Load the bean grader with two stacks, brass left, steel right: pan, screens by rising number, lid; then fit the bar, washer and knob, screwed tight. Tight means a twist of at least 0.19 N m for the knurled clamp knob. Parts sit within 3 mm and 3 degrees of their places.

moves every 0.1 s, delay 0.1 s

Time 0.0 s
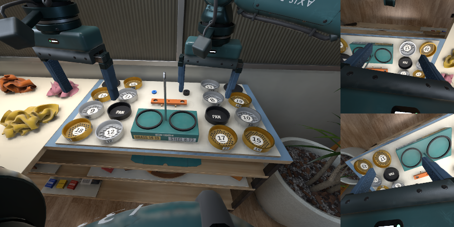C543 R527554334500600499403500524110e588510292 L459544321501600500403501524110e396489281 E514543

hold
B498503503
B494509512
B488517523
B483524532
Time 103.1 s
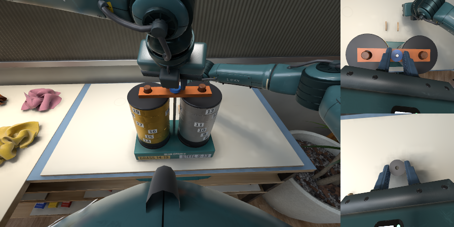C547 R528613393488587548597500524034e584542314 L507551329508586550599500484027e428495301 E498547

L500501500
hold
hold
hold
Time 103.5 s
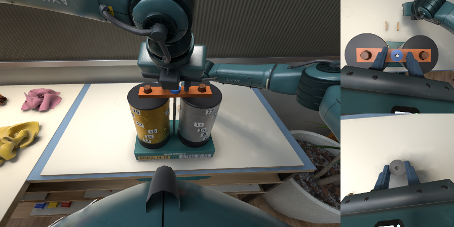C547 R528613393488587548597500524034e584542314 L507552329508586550599500484044e428495301 E498547

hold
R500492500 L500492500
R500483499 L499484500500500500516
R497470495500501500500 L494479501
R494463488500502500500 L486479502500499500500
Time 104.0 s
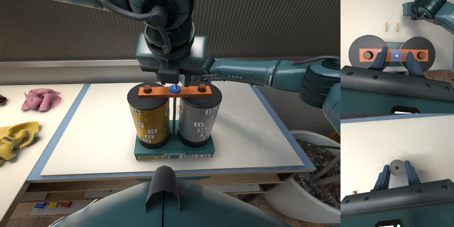C547 R528606392489587548597500523035e585538314 L506546329508586550599500484055e426493299 E498547

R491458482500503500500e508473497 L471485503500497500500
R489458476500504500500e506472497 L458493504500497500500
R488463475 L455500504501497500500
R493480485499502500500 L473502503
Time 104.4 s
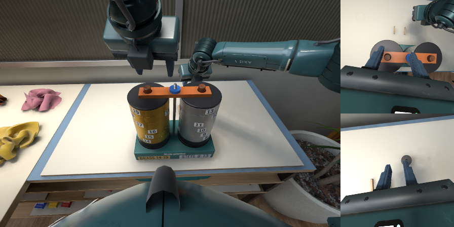C547 R523588383491586550598500519028e589527313 L490542331507586551599499488060e412495294 E498547

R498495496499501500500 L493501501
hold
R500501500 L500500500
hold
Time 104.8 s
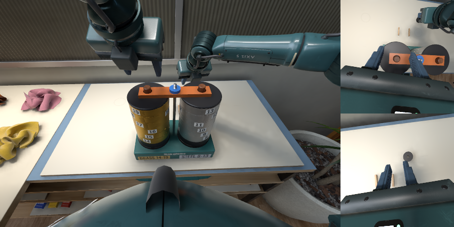C547 R523587382491587549598500518028e589527313 L488542331506586551599500489060e410495293 E498547

hold
hold
R504508505500502500524 L491502501
R509516511500505500500 L481504502500499500500
R512525517500507500500 L468507503500497500500
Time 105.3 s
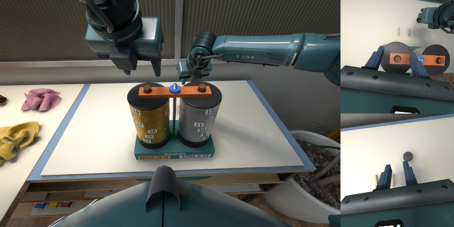C547 R524589383492587549599500516028e588528313 L485543331506586551599500489060e407497292 E498547

R515529520500509500500 L457508504501497500500
R514526517500508500500 L449509505501496500500
R510518512501505500500 L446511505500496500500e462521471
R505509506 L446511505500495501500e464521468
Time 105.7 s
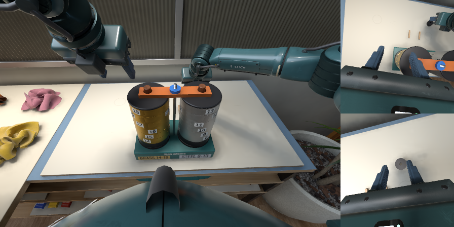C547 R530600391498587549600500504052e585535314 L466546333503585552600500494060e390505281 E498547

L447510505501495501500e466523466
L448510505501496500500e471525466
R500499500 L451510505501496500500e476523467
L462508504
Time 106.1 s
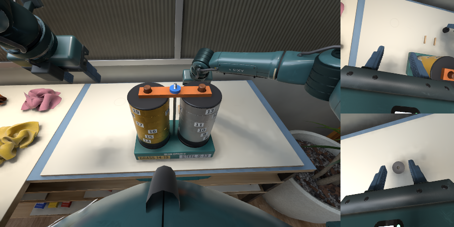C547 R531601391498586550600500503052e585535314 L443551335500585553600500500060e377516267 E498547

L475504502500498501500
L487502501
L496501501500499500500
hold
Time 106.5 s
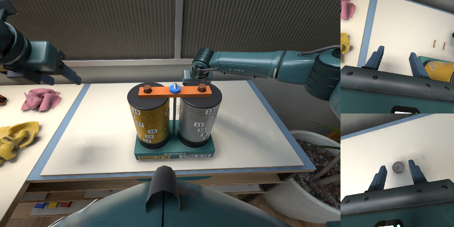C547 R531601392498586550600500503052e585535314 L433553336498585553600500503060e375519262 E498547

hold
R500508500
R500516500
R499521499499501499500 L500500500
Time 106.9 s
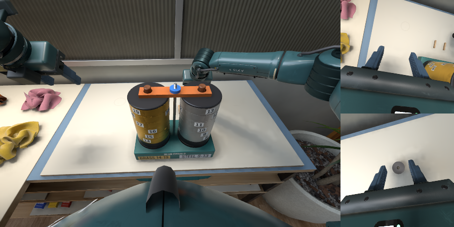C547 R531604392498587550600500503052e585537314 L433553336498585553600500503060e375519262 E498547

R499520500
R500517500500500500500
R501513500
R501506500
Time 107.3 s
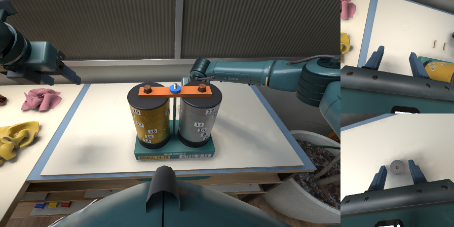C547 R530612391499587550600499503052e583541315 L433553336498585553600500503060e375519262 E498547

hold
hold
R500500500500500500476
R500501500
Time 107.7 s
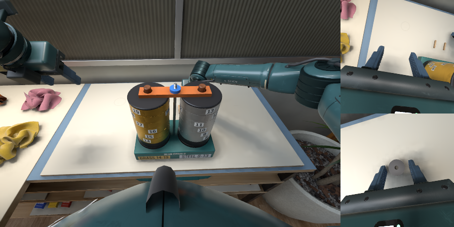C547 R531612391499587550600499503052e583541315 L433553336498585553600500503060e375519262 E498547

hold
hold
hold
R500500500
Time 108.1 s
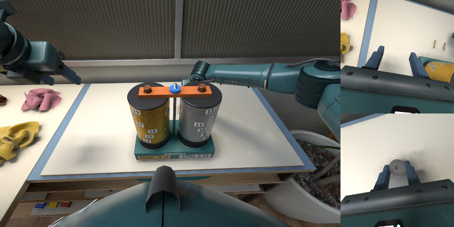C547 R530613391499587550600499503035e583541315 L433553336498585553600500503060e375519262 E498547

R500500500500500500493
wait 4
R500492500
R499483499
R495471494
R491464489e504477499 Le500500500
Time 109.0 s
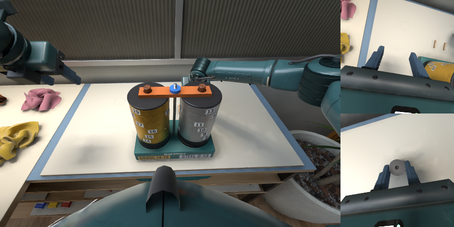C547 R529606390499587550600500503035e584537314 L433553336498585553600500503060e375519262 E498547

R485460482
R481461477
R480462474
R479463472
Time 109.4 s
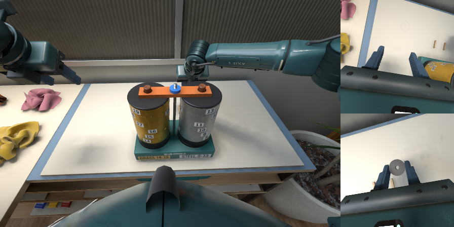C547 R522589381499587550600500503035e585527314 L433553336498585553600500503060e375519262 E498547

R480463471
R481463470
R483463469
R485464468e494475496
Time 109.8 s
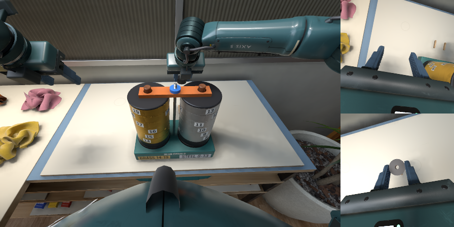C547 R514572368499587550600500503035e584518313 L433553336498585553600500503060e375519262 E498547

R487465466
R490466465
R492467463
R494469462
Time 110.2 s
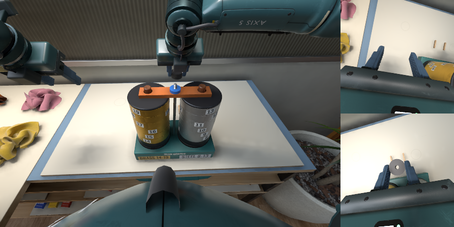C547 R509557353499587550600500503035e583508310 L433553336498585553600500503060e375519262 E498547

R495471463
R496473466
R497479473
R498486482500500499500
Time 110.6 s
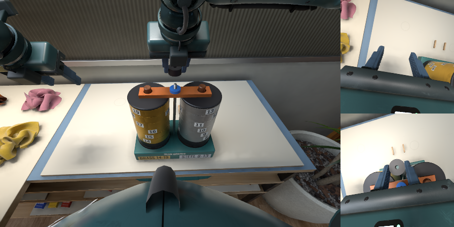C547 R507546338499587550600500503035e583501307 L433553336498585553600500503060e375519262 E498547

R499493492
R499498498
hold
hold
R501501491
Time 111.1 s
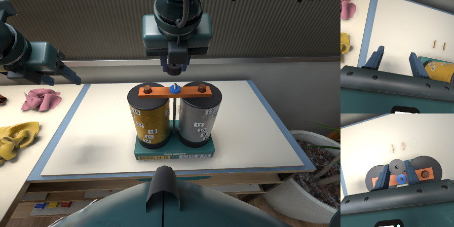C547 R507544336499587550600499503035e582500306 L433553336498585553600500503060e375519262 E498547

R501503481
R501504479e502494496
R501506484
R501507491
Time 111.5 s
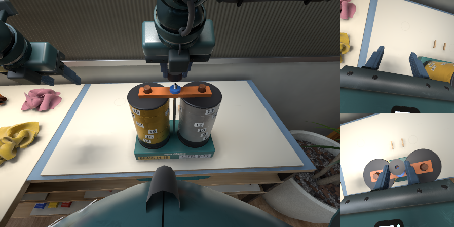C547 R507545329499587550600499503035e582498305 L433553336498585553600500503060e375519262 E498547

R501506497
R500505500
R500505500
R500504500
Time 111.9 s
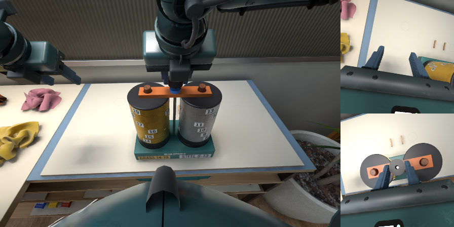C547 R507548328499587550600499503035e582499306 L433553336498585553600500503060e375519262 E498547

R500503500500500501518
hold
hold
hold
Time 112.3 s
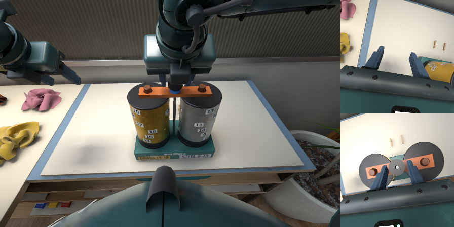C547 R507549327499587550600500503053e583499306 L433553336498585553600500503060e375519262 E498547

hold
hold
R500500500490497499504
R500501499480492498500
R500503499474483495500
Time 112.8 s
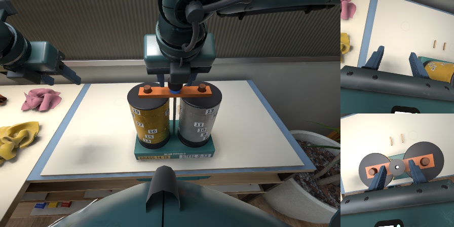C547 R507549327498591541600499506057e584501307 L433553336498585553600500503060e375519262 E498547

R500503499472473493500
R500503499477465493500
R500503499485460493500
R500502499493457495500
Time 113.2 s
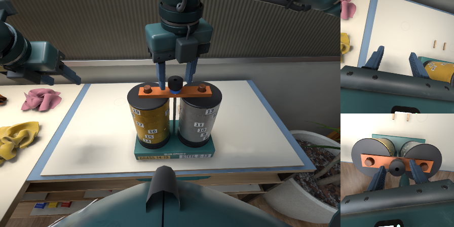C547 R507550327498600504588500548057e580509311 L433553336498585553600500503060e375519262 E498547

R500500500497456498500
R500500500499456499500e499498500
R500500500500456499500
R500499500500455500500e500500500
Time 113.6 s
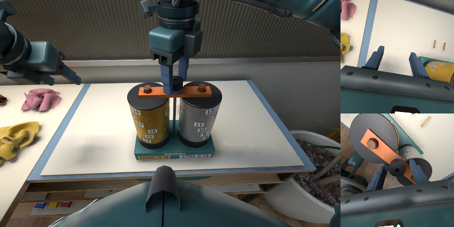C547 R507551327501600499540500592057e579510312 L433553336498585553600500503060e375519262 E498547

R500500500500455500500
R501500501500455500500e501496498
R500500500500455500500
R500500500500456500500
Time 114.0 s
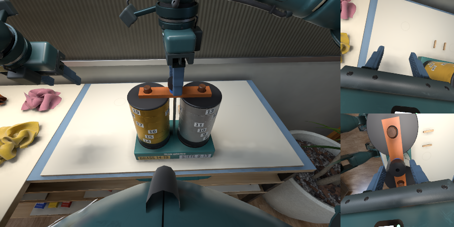C547 R507550327501600500473500596057e579510312 L433553336498585553600500503060e375519262 E498547

R500501500500456499500e499499500
R500500500500456499500e500494498
R500499500499457500500
R500500500499465500500
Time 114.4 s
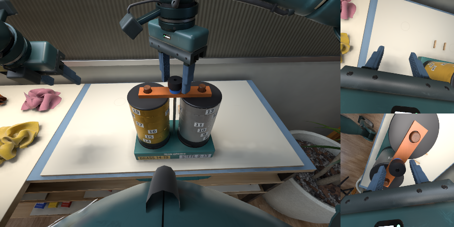C547 R507550327501600500419500559057e579510312 L433553336498585553600500503060e375519262 E498547

R500501501500475500500
R500500500500487500500
hold
hold
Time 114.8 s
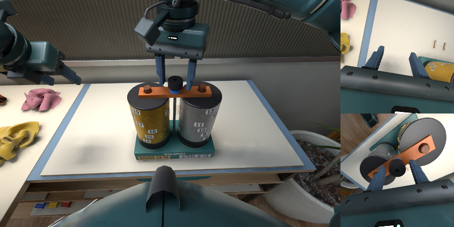C547 R507550327500600500405500531057e579512312 L433553336498585553600500503060e375519262 E498547

R500500500
hold
hold
R499501501501500500474
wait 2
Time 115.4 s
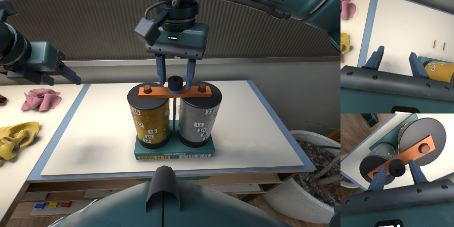C547 R507551327500600500405500532044e579512312 L433553336498585553600500503060e375519262 E498547

hold
hold
hold
R499500500500504500495
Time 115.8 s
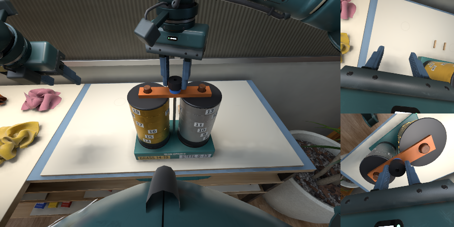C547 R507551327501600500405500532035e579512312 L433553336498585553600500503060e375519262 E498547

R499500500500524500500e500494498
R499500500500546501500
R499500500500556501500
R499500500500557501500e501487495
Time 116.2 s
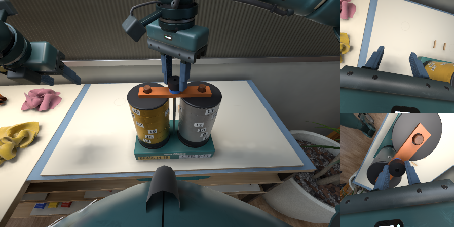C547 R507551327501600500437501578035e579509311 L433553336498585553600500503060e375519262 E498547

R499500500501558501500
R499500500501558501500
R499500500501558501500
R499500500501558501500
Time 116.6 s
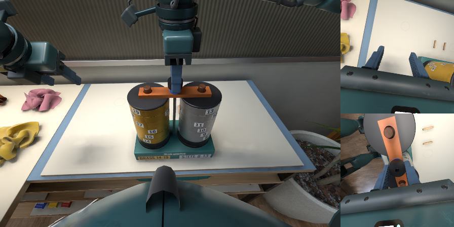C547 R507551327501600499519501598035e579504309 L433553336498585553600500503060e375519262 E498547

R499500500501557501500e500486493
R499500500501557500500
R499500500501558500500
R499501500501558500500
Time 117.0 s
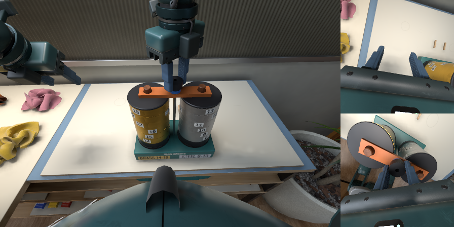C547 R507551327500600499587500549035e579498306 L433553336498585553600500503060e375519262 E498547

R499501500501558500500
R499501500501558500500e497483490
R500501500501557500500
R500501500501557500500
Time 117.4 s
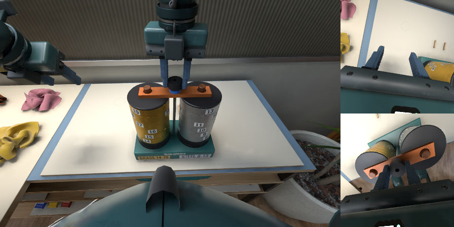C547 R507551327500600500594500465035e578491303 L433553336498585553600500503060e375519262 E498547

R500501500501558500500
R500501500500558500500
R500501500500557500500
R500501500500556500500e491483487
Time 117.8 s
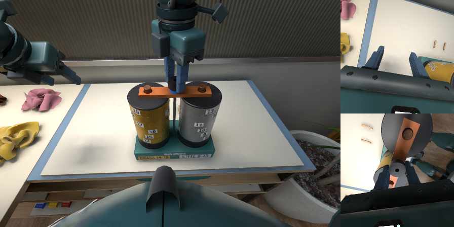C547 R507551327500600500534500406035e576485298 L433553336498585553600500503060e375519262 E498547

R500501499500545500500
R500501499500532500511
R500501499500517500500
hold
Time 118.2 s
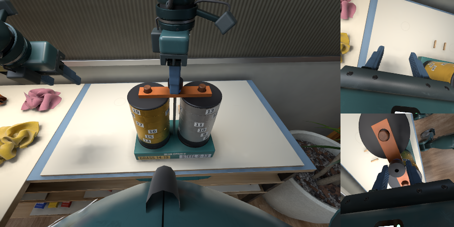C547 R507551327500600500484500401046e573481295 L433553336498585553600500503060e375519262 E498547

hold
R500500501500500500500
hold
R500500500
hold
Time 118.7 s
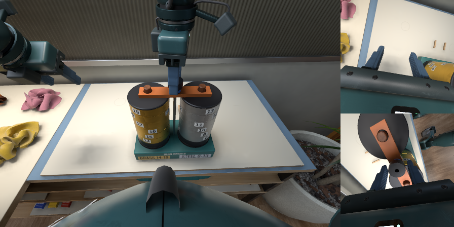C547 R507551327500600500484500401046e573481295 L433553336498585553600500503060e375519262 E498547

hold
R500499500500475500500
R500498500500451500500
R501499501500442500500
R500500501500441500500
